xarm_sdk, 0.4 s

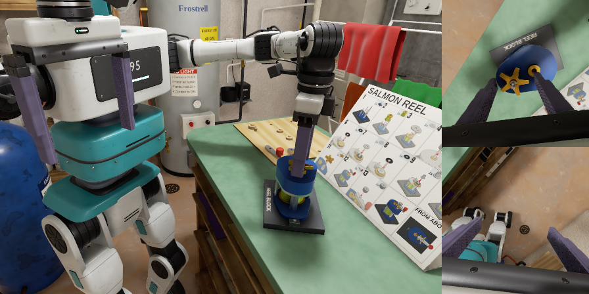R 297 -226 290, 0 0 -100, 0 -100 0, 128. L 535 110 156, -1 0 -100, -14 99 0, 72. Base. Camera 670 -462 476, -46 76 -45, 85 52 1
right.set_servo_cartesian([296.8, -225.7, 290.2, -180.0, 0.0, 0.0])
right.set_gripper_position(850)
left.set_servo_cartesian([534.7, 110.3, 156.2, 180.0, -0.4, -171.7])
left.set_gripper_position(476)
base.move(0.0, 0.0, 0.0)

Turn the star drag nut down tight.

left.set_servo_cartesian([532.6, 108.8, 156.4, 180.0, -0.4, -124.1])
base.move(0.2, -0.1, 0.0)
